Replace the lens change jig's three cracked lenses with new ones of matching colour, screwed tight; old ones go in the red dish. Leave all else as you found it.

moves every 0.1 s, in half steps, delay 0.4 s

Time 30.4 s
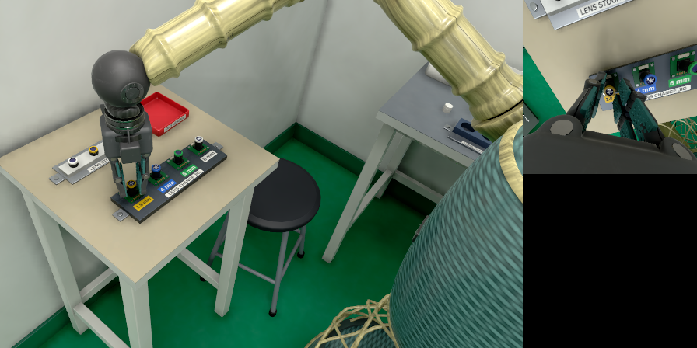C546 R466657388500600500599500515024e562556445

R500500500500420500500
R501500499500402500500
R501500499500396500495
R501500499500394500500
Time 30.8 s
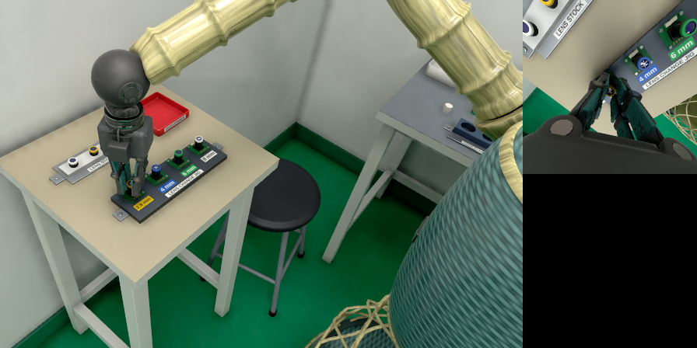C546 R466656389500600500600500502014e563555444

R501500499500394500500
R501500499500394500500
R501498499499396499500
R501498499499396499500
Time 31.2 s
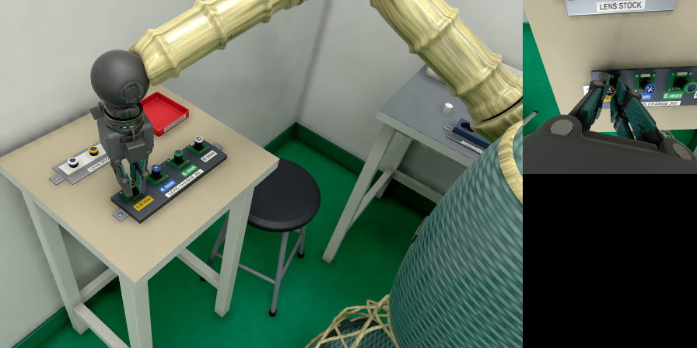C546 R466656389500600501571499570014e561564451

R501498499499394501500
R501498499499394501500
R501498499500394500500
R501498499500396500500
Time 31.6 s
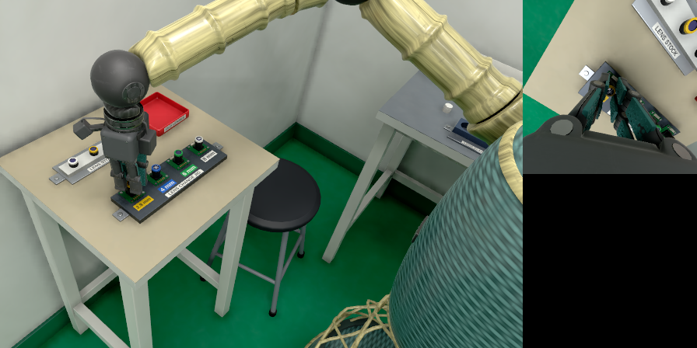C546 R466656389500600501500499600014e560572456

R501498499500394500500
R501498499499394499500
R501498499499394499500
R501498499500396500500
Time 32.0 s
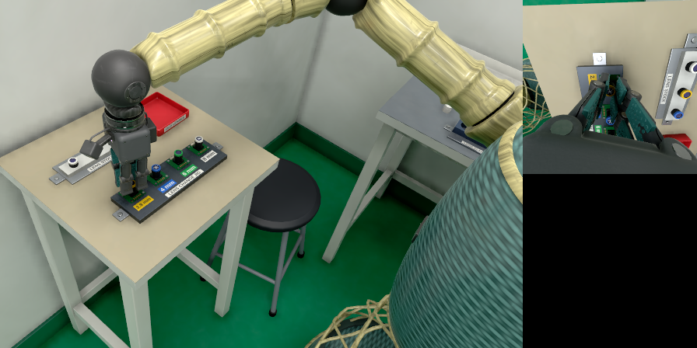C546 R466656389500600500422499563014e560579461

R501498499500396500500
R501498499500396500500
R501498499500394500500
R501498499500394500500
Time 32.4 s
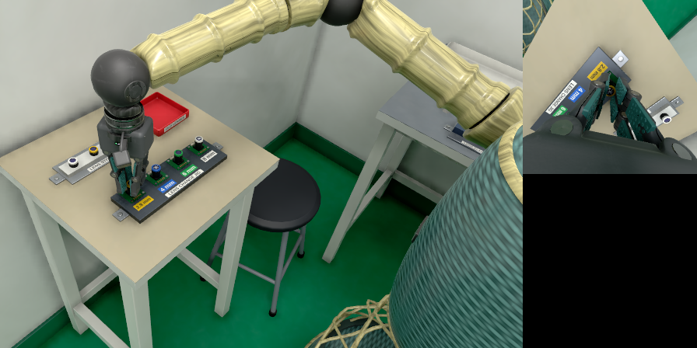C546 R466656389500600500400500498014e559586463

R501498499500396500500
R501498499500396500500
R501496499500396500500
R500494500500398500500
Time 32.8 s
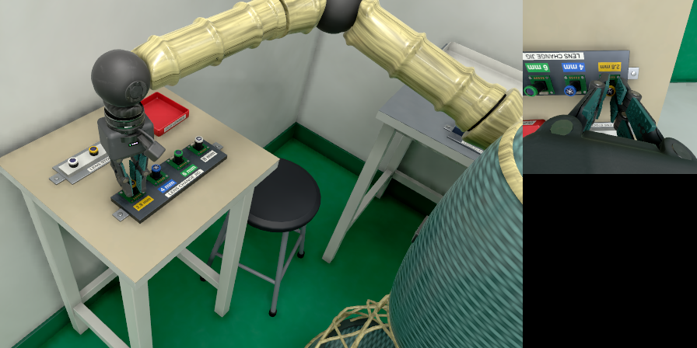C546 R465656389500600500431500427014e558591464

R500496500500410500500
R500496500500428500500
R501498499500460500500
R501500499500486500500
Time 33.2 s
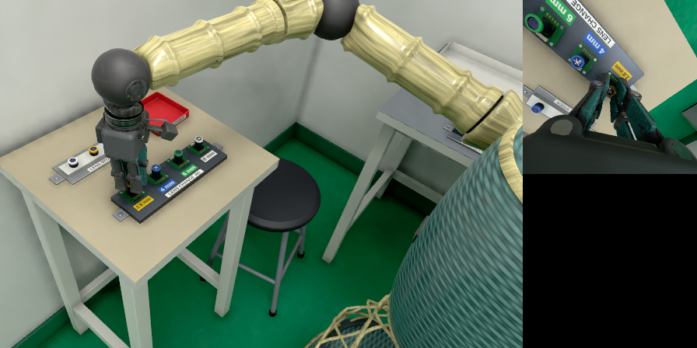C546 R466656389500600500502500400014e558595465

R500500500
hold
hold
hold
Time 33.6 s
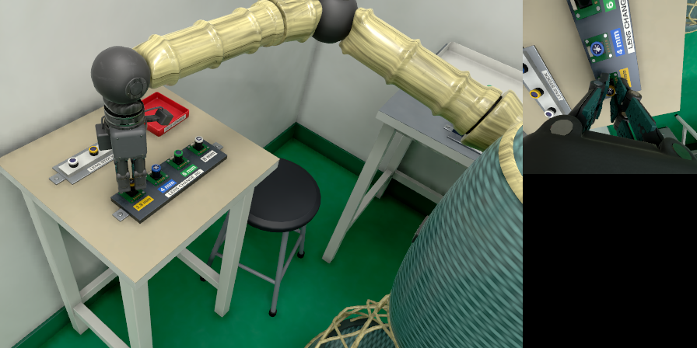C546 R466655389500600500536500407014e558597466

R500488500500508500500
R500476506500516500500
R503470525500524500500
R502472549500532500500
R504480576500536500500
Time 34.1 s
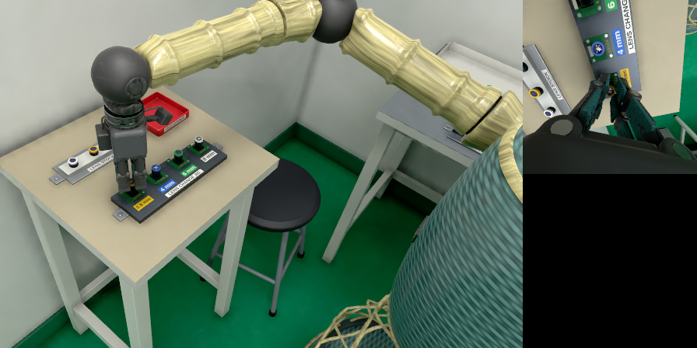C546 R466654389500600500534500406014e558596466

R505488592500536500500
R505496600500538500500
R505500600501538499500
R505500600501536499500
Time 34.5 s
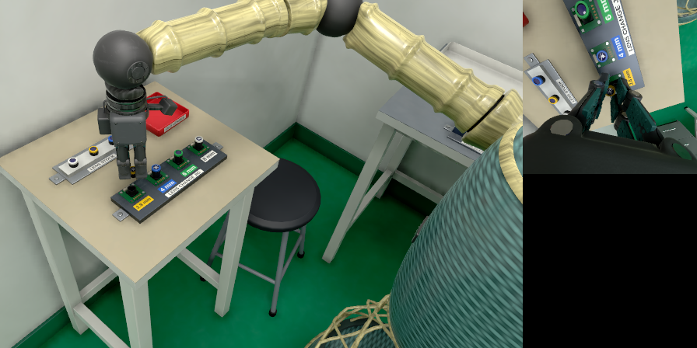C546 R466649396500600500516500401015e562592471

R504500599500536500500
R504500599500538500500
R504504599500538500500
R504512588501536499500
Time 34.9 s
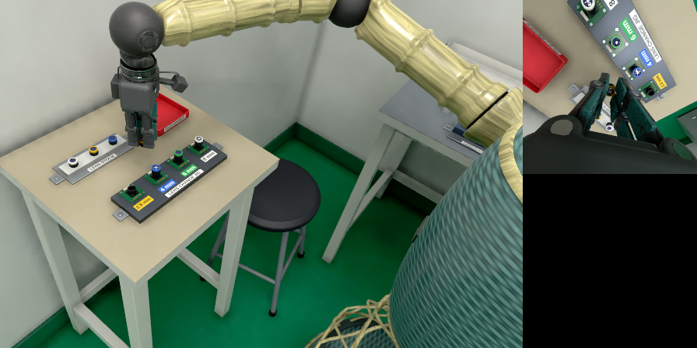C546 R467648418500600500487500401014e571592481

R504520568501534499500
R502524541501526501500
R502522518501518501500
R500514506
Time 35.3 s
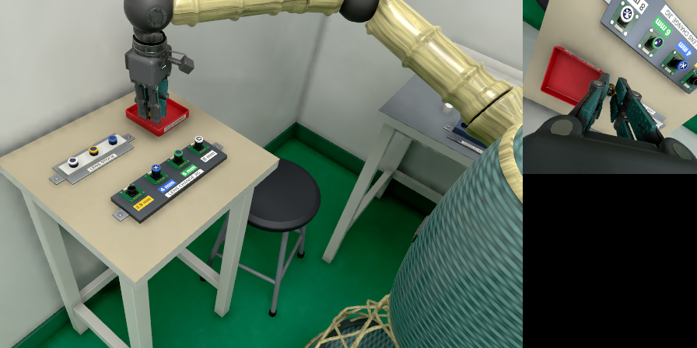C546 R469649439500600499460499408014e579592488

R500504500
R501500499500500500500
hold
R500500500
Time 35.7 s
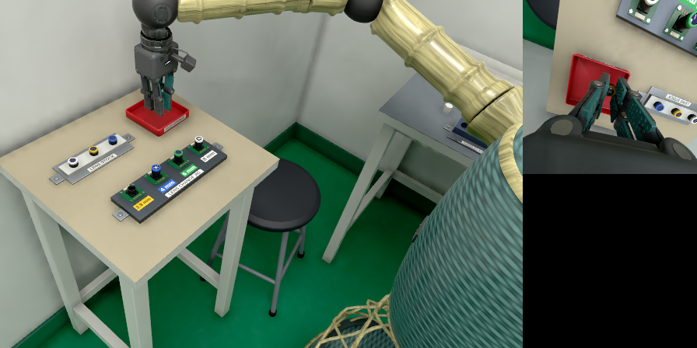C546 R469654447500600500445500417014e581594490

R497508500e494512500
R496518501
R496530501
R499532501
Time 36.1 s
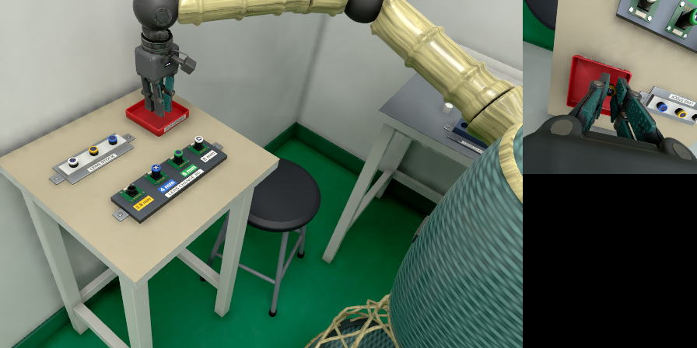C546 R469654447500600500444500417014e581594490

R500526500
R500516500500500500510
R501508499500500500509
hold
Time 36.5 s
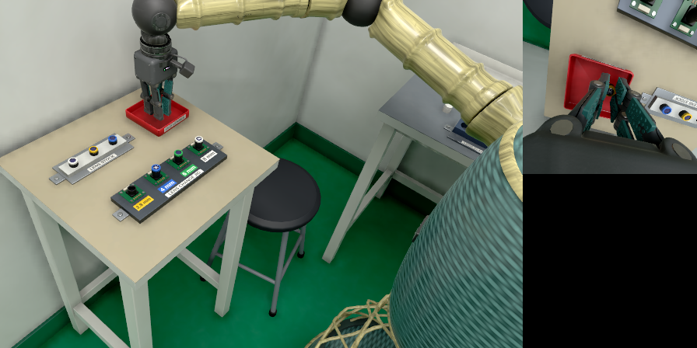C546 R469659448500600500444500417014e580597491

hold
hold
hold
R499486499
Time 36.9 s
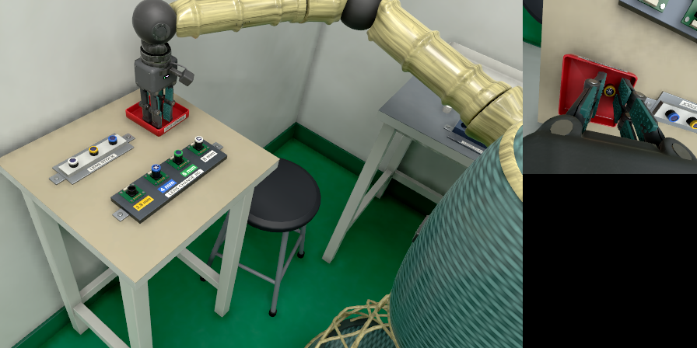C546 R469662448500600500444500417023e580599491

R497472497500500500509
R486468483
R471474464
R451484438
R437490422
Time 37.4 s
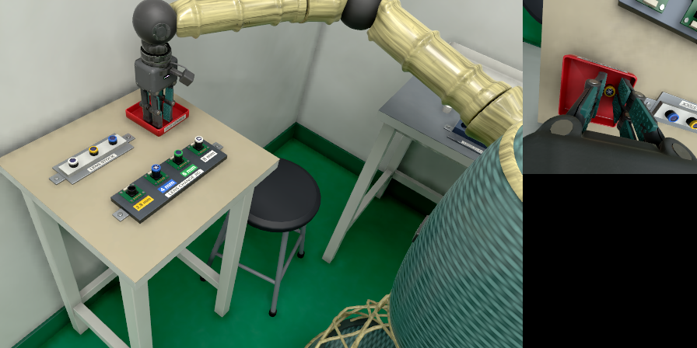C546 R468659448500600500444500417024e580597491

R430496412
R431500413
R437502419
R443502427
